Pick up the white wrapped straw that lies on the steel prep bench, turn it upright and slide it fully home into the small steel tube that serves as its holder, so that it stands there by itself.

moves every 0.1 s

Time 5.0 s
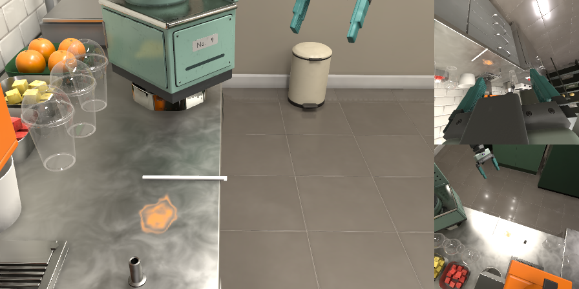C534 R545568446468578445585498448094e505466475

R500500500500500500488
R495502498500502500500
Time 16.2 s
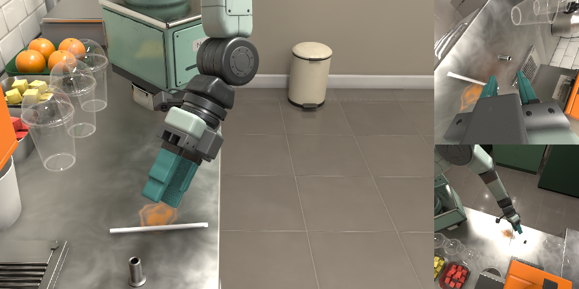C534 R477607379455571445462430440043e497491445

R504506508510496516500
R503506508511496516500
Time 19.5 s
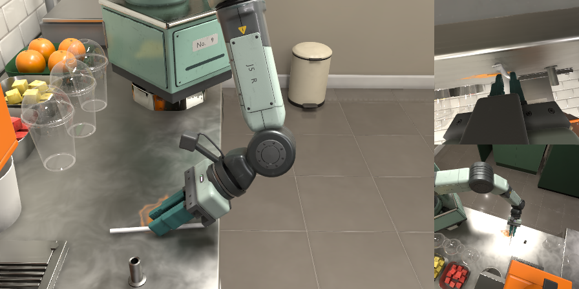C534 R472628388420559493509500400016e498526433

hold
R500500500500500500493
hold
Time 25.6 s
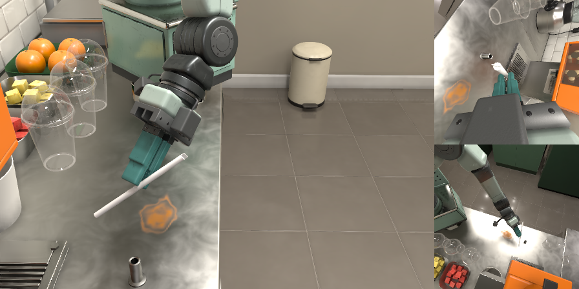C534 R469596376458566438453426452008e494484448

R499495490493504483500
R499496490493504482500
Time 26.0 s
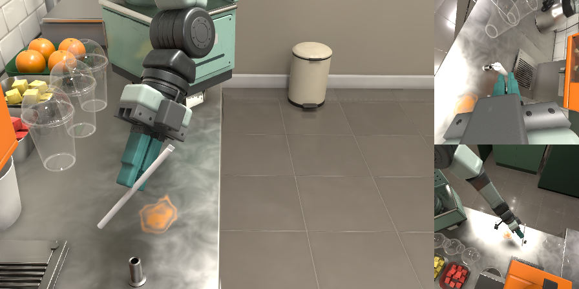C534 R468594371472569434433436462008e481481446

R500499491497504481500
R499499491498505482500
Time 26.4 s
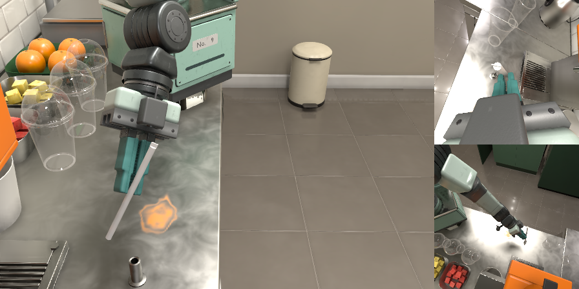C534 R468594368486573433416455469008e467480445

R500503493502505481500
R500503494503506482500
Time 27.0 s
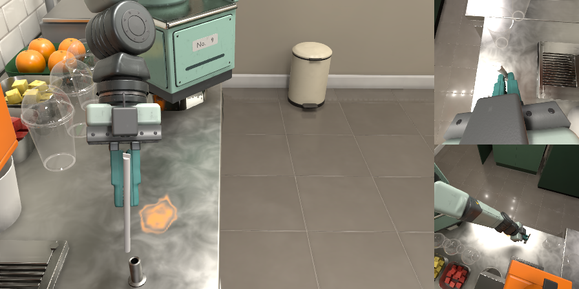C534 R468597365506579439402492481008e448484444

R501507498504504490500
R500506500503502495500
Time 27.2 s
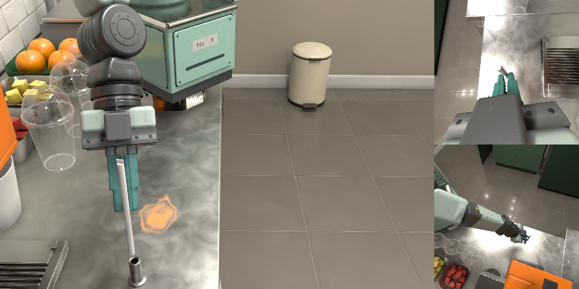C534 R468598364509580441401499483008e444485444

R501504500
hold
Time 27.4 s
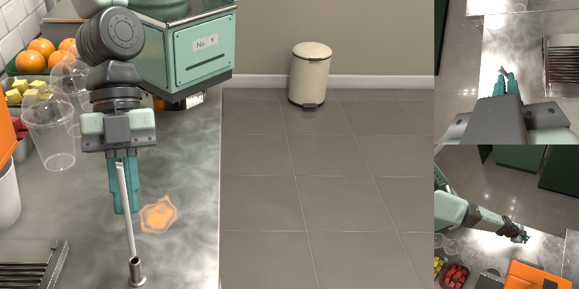C534 R468599364510581442401500484008e444486443

hold
hold
R500503501499500500500
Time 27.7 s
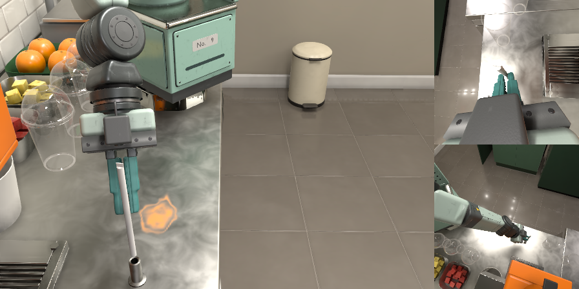C534 R468599364510581442401500483008e444486443

R500506501
R499509501
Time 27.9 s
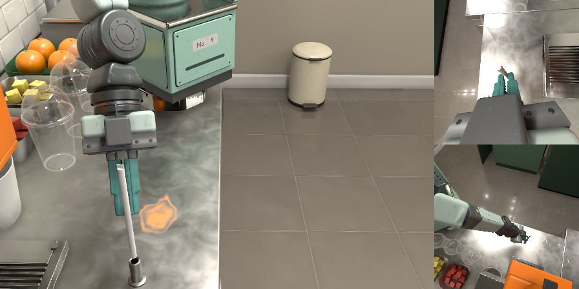C534 R468600365510580441401500483008e442487443

R500509500
R500511500
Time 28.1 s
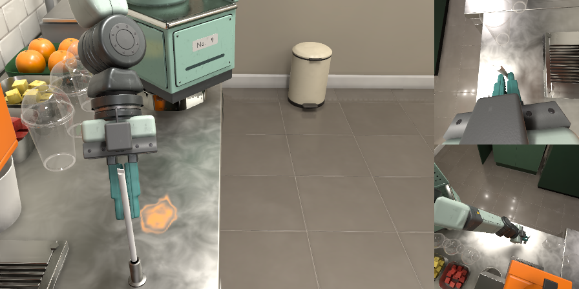C534 R468602365510580441401500483008e441489442

R500512500
R500514500
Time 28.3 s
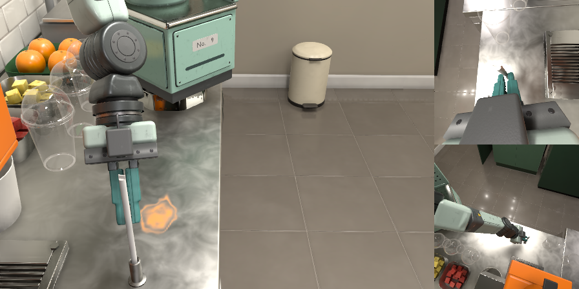C534 R468605365510580441401500483008e440491441

R500515500e488516495
R500514500
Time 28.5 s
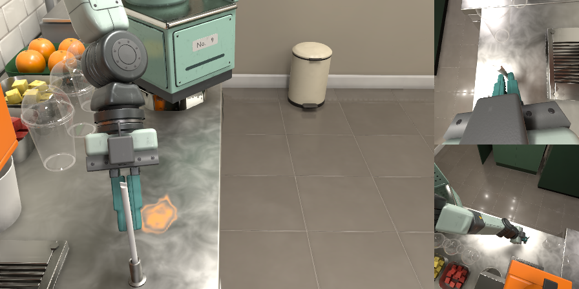C534 R468608365510580441401500483008e438495440

R500512500
R500508500
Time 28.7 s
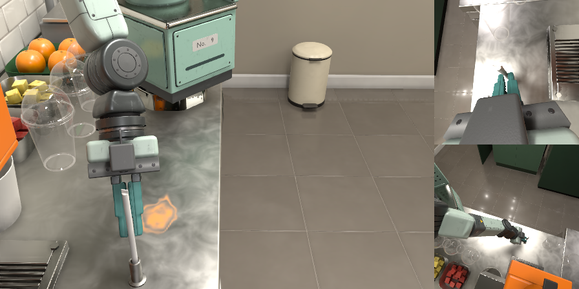C534 R468610365510580441401500483008e437497439

R500505500
hold
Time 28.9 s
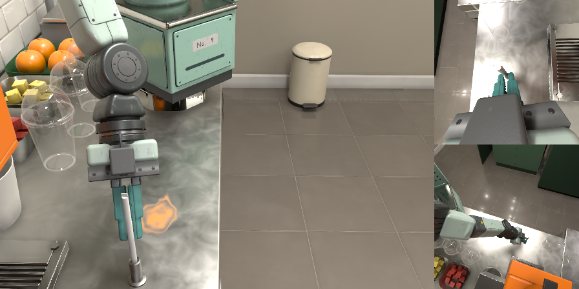C534 R468612365510580441401500483008e436498439

hold
hold
R500500500500500500527
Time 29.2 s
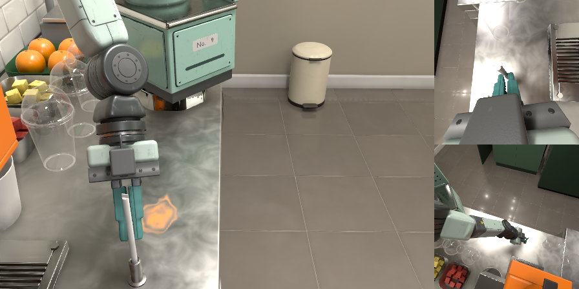C534 R468612365510580441401500483008e436499439

hold
hold
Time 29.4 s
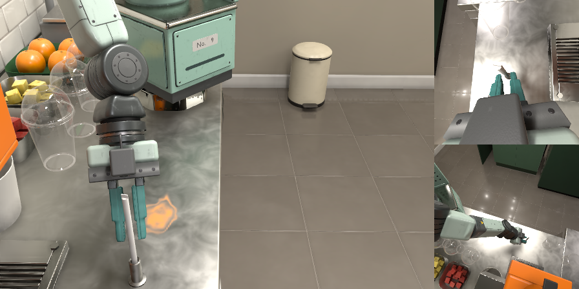C534 R468612365510580441401500483025e436499439

hold
hold
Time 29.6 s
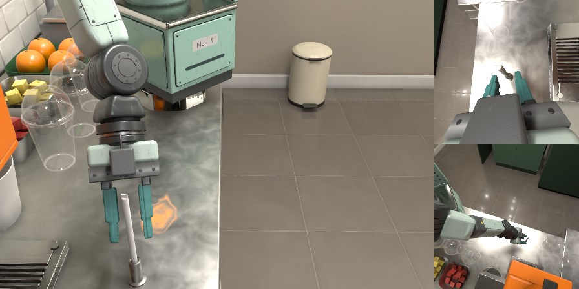C534 R468612365510580441401500483035e436499439

hold
R499499504
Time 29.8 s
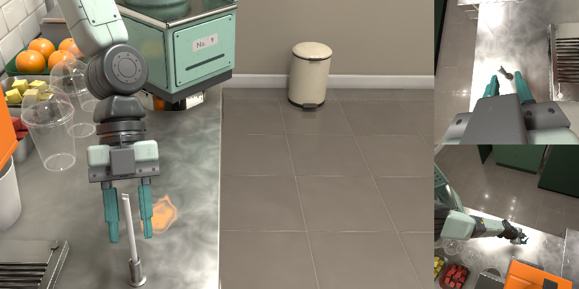C534 R468612365510580441401500483035e436499439

R498496509
R496492517499500500500
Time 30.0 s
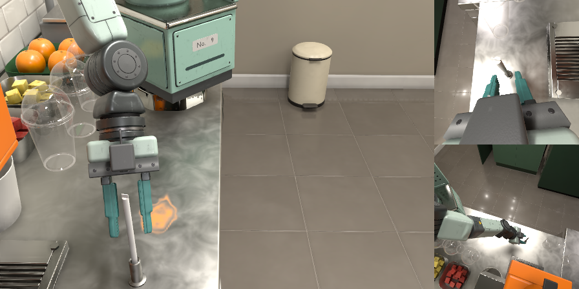C534 R468611367510580441401500483035e435498440

R495486526497500499500
R495481529493500499500e454501521
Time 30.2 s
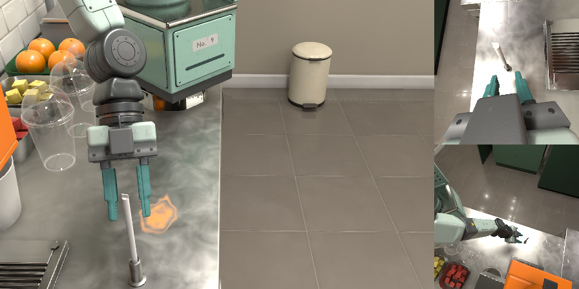C534 R467608372510579440401500484035e430496443

R495478526488500498500e443514525
R496475522486500497500e442521527
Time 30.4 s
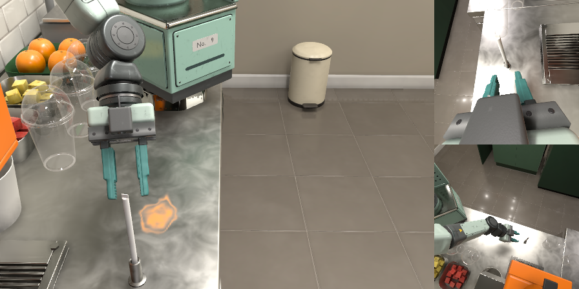C534 R466604377511574434401500484035e418498448

R497472521487500497500e449521528
R497475517490500498500e462516524
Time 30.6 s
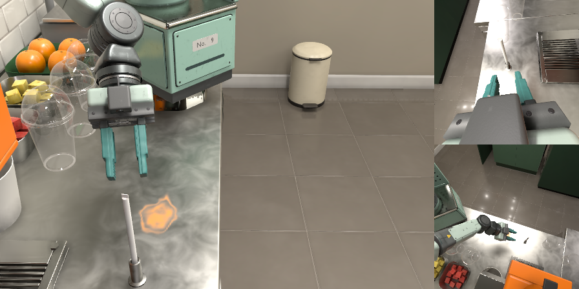C534 R466598382512567427401500484035e408502454

R497483512494500499500e477509517
R498490507e488503510
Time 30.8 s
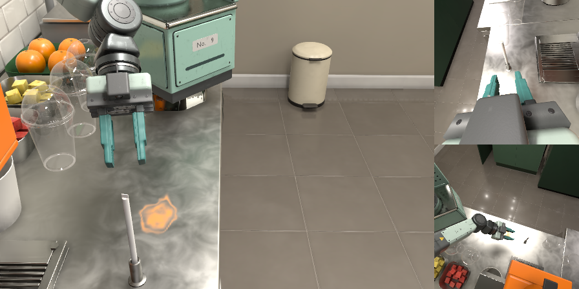C534 R465594385512563424401500484035e403504458

hold
hold
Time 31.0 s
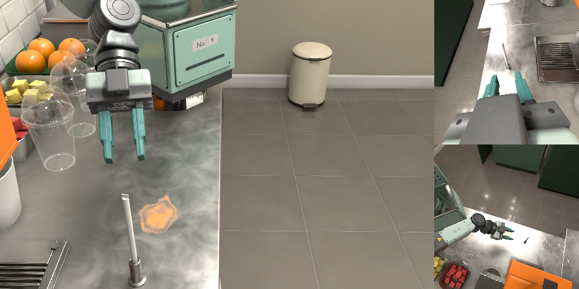C534 R465593386512563423401500484035e401504459

hold
hold
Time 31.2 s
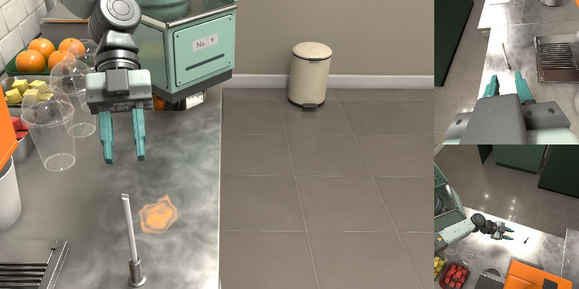C534 R465593385513563423401500484035e401504459

hold
hold
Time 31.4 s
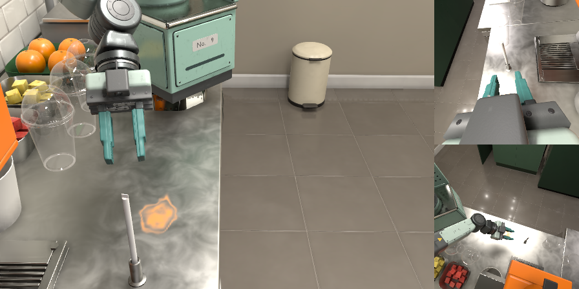C534 R465593385513563423401500484035e401504459

hold
hold
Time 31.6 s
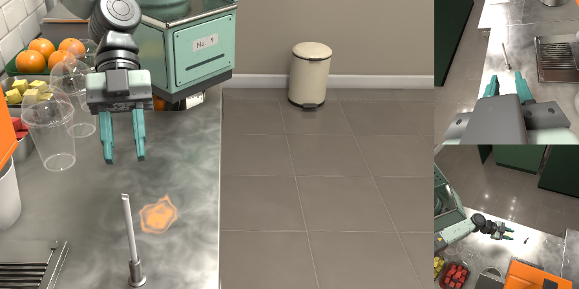C534 R465593385513563423401500484035e401504459

done
